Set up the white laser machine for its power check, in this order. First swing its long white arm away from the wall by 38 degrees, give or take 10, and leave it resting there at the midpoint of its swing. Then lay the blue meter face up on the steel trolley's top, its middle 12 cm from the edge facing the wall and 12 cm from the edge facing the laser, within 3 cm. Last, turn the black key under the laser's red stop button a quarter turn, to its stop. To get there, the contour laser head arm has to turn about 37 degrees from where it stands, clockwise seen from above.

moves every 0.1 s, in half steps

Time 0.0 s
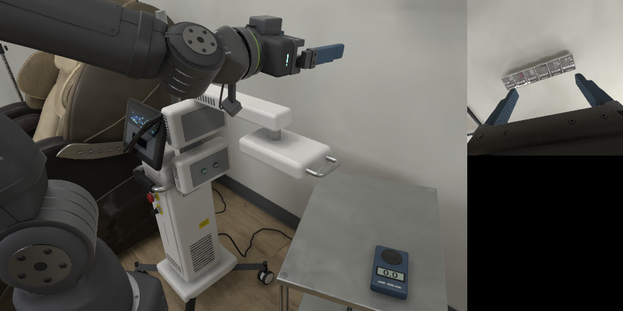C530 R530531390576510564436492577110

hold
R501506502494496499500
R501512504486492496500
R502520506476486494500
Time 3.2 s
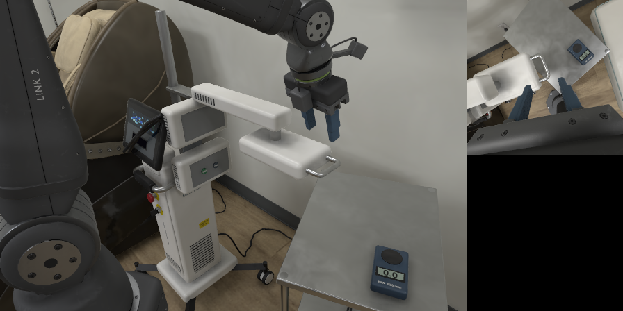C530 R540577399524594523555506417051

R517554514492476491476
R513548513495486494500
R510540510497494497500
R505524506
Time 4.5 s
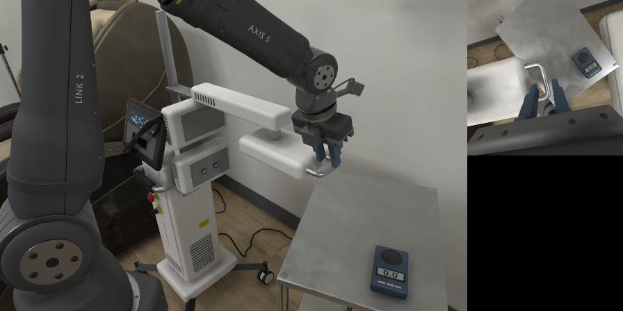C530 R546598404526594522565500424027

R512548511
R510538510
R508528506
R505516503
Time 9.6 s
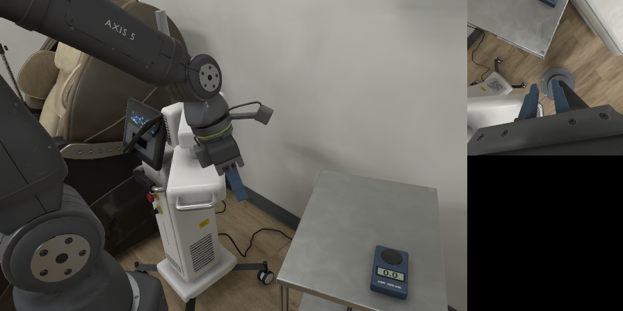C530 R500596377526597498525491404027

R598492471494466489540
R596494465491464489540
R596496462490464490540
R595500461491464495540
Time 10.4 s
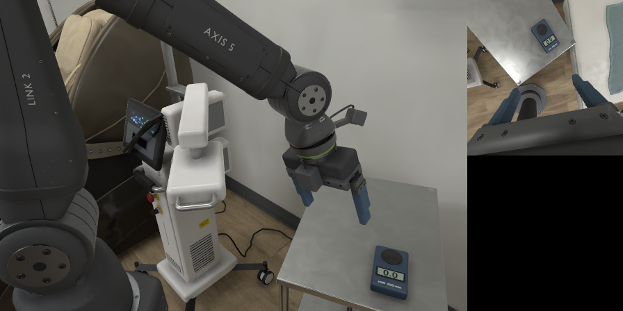C530 R539598363531595503567481428100

R589550486504468507500
R584560498508470509500
R580570506512474508500
R571576514515476506500
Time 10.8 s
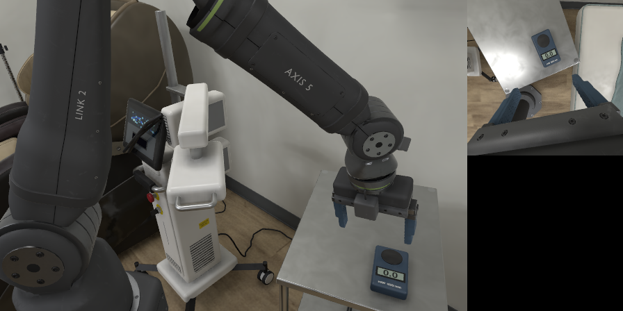C530 R557610362522596514582489443100

R565578519515478506500
R555574522515482503500
R545570523514488501500
R532560520511492501500
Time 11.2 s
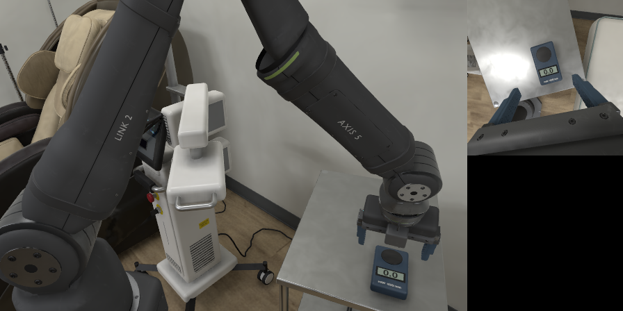C530 R570628367516595528589498455100

R524554519508494501500
R514542514504496499500
R507532512
R504516507
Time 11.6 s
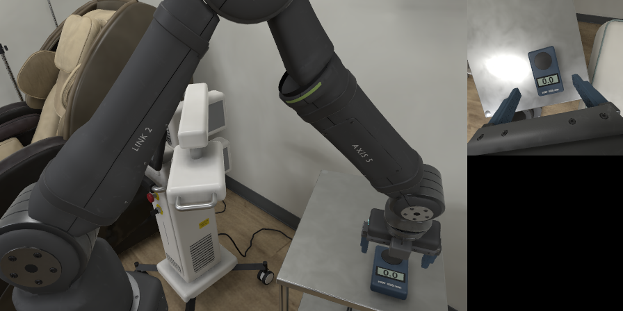C530 R573636370515594531590500457100

R501506502
hold
hold
R504518505
R509540511
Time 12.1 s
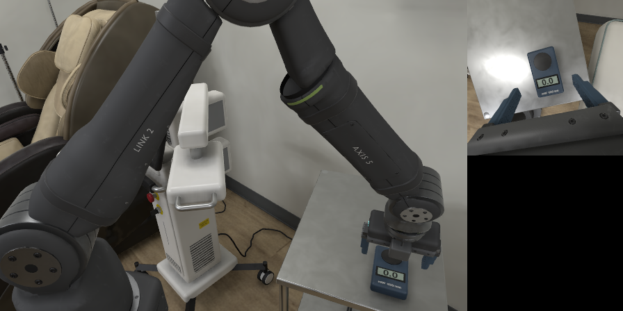C530 R573637370515594531590500457100

R510552515
R510554518
R508550516
R507544515
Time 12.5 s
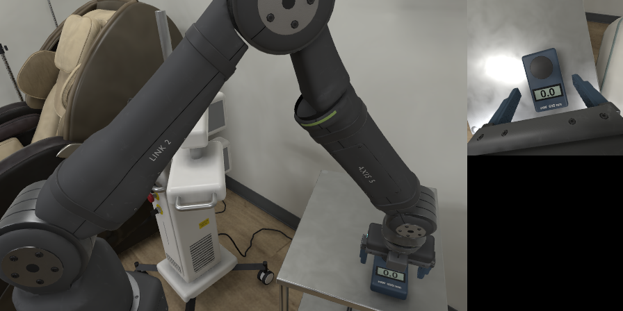C530 R575648374515594531590500457100

R506532511
R504522507
R501512504
R501504502
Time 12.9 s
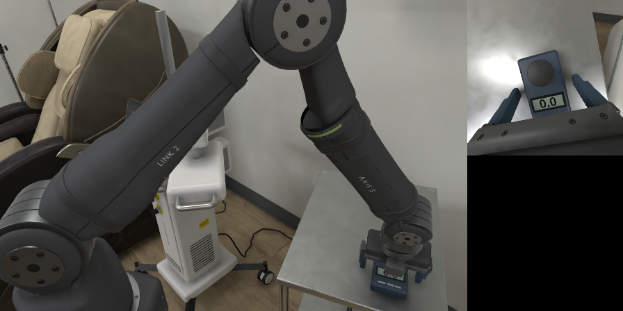C530 R576654376515594531590500457100

hold
R500500500501500502460
R500500500501500502460
R500500500500500500460
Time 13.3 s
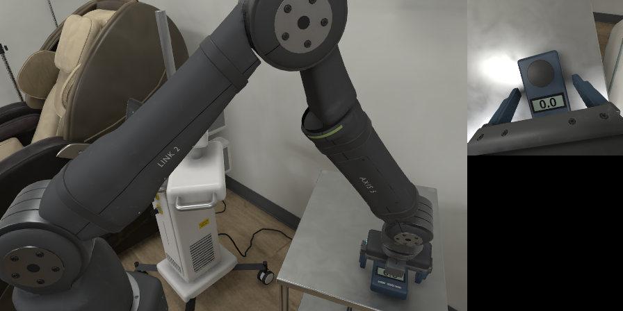C530 R576655376515594532590500457092

R500498500500500500460
R500500500500500500460
R502500499500500500490
R500498500500500500490
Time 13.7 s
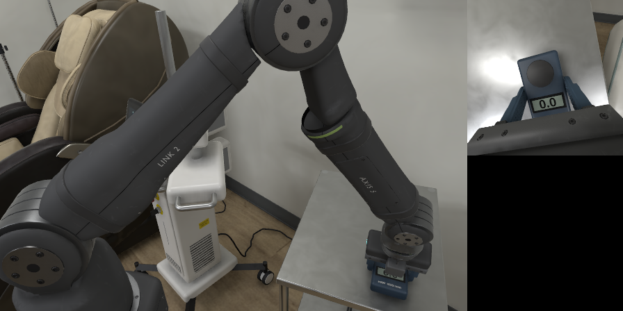C530 R576655376515594532590500457069

R500488500500500500490
R500474500
R500462500
R500458500
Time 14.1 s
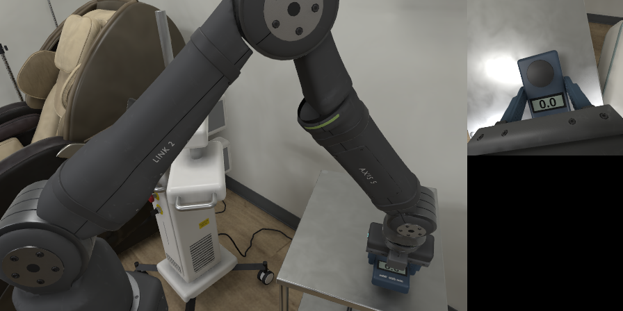C530 R576649376515594532590500457069

R500474500
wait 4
R500498500
hold
hold
hold
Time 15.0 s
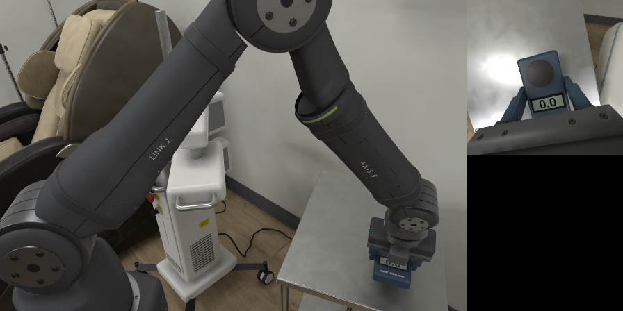C530 R576646376515594532590500457069

R500496518
R502494540
R503492560
R503492573
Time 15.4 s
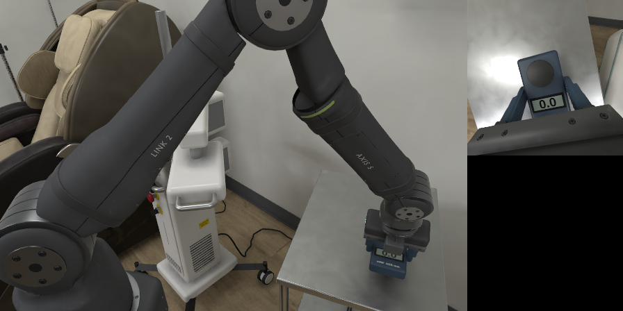C530 R577646381515594531590500457069

R505492587
R505496594
R506496599
R505498597
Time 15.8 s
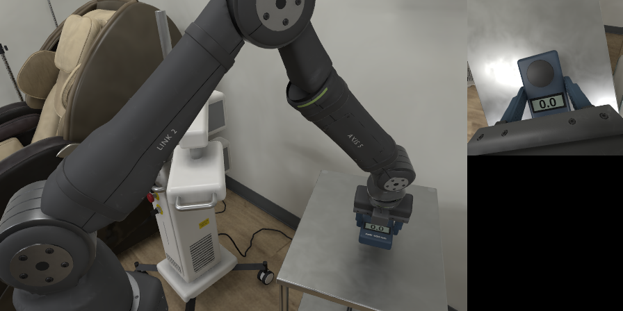C530 R577645400515594531590500457069

R504500596
R505502600
R506504599
R505506594
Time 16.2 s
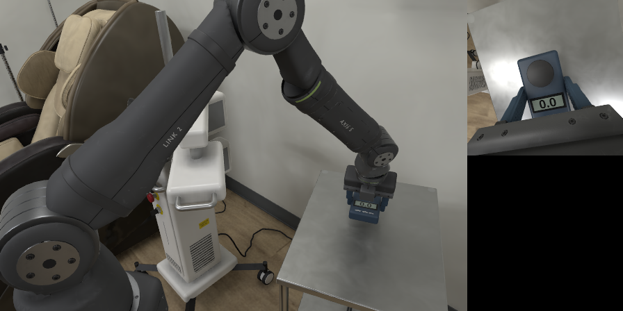C530 R578645422515594531590500457069

R504512593
R504516583
R504522567502498499500
R503526547
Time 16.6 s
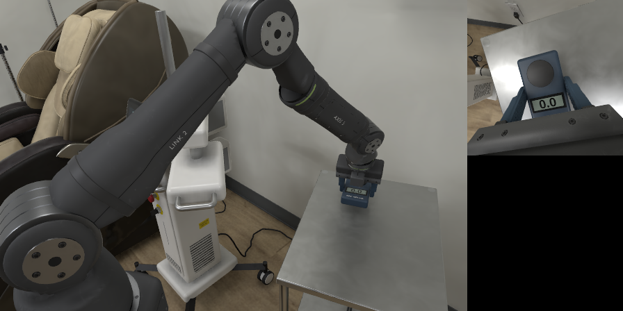C530 R579649442515594532591500458069

R502524527
R501522514
R499518506
R500512503500500500525
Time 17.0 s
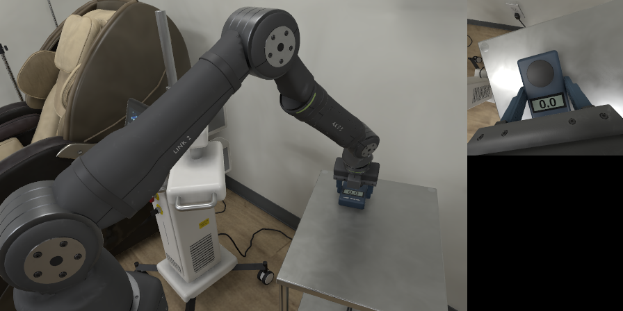C530 R579654446515594532591500458069

hold
R500502500
hold
hold
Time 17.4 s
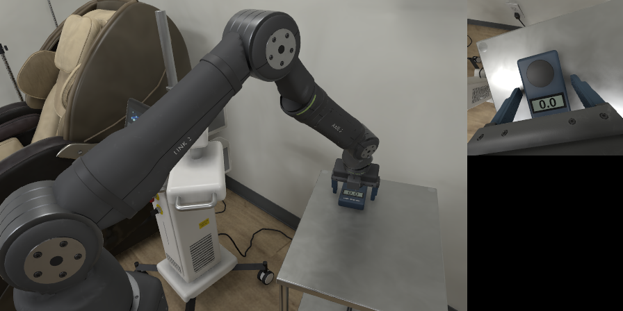C530 R579655447515594532591500458094

hold
R496478493
R490456485
R480434475498500501500
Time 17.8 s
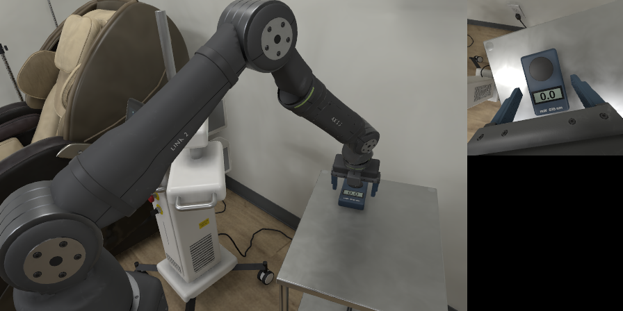C530 R578649444515594532591500458094

R465422467497500505500
R444410458494502508500
R427410449490502510500
R412412443490502513500
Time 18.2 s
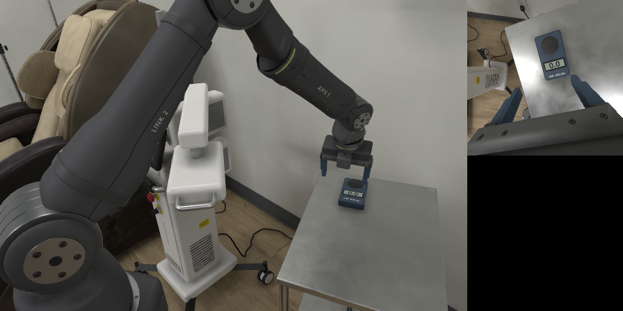C530 R567632436511595528590503457094

R408420441490502513460
R402422441490502513460
R396426440489502515460
R394432445490502513500
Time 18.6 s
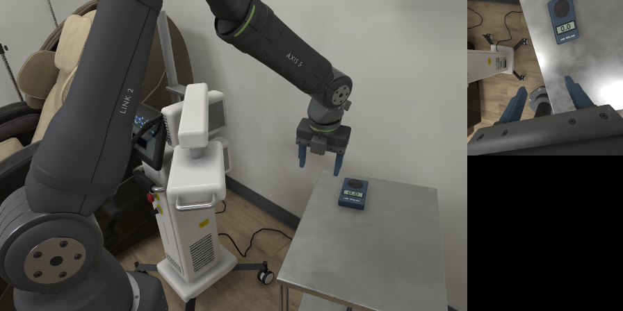C530 R543613422501598520589509455062

R390434446490504513460
R387438445490504513472
R386440447491504515500
R384442451493506514500
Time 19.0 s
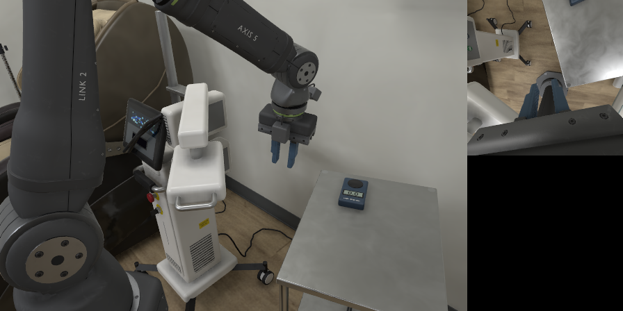C530 R519600410493599515586514451026

R381444456494506515500
R379448460496506514500
R374452464499508514500
R371458472500506516500
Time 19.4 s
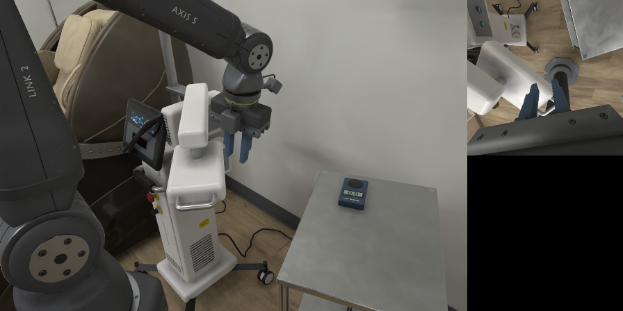C530 R493589401485598514582520446026

R367464480501506517500
R362476490504504517500
R358486501507504518500
R363504517510502515500
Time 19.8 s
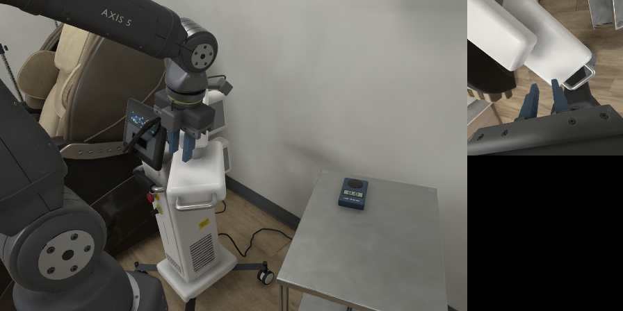C530 R464585399475595518577531445026

R364520527513500515500
R370536540513500515500
R379546551513502513500
R389556558513504510500
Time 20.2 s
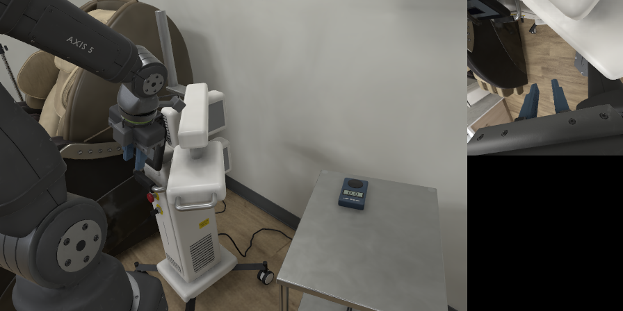C530 R436593408467590527574543447026

R396564563512506505500
R407572566510508500500
R415580573509510492500
R427586578511512485500
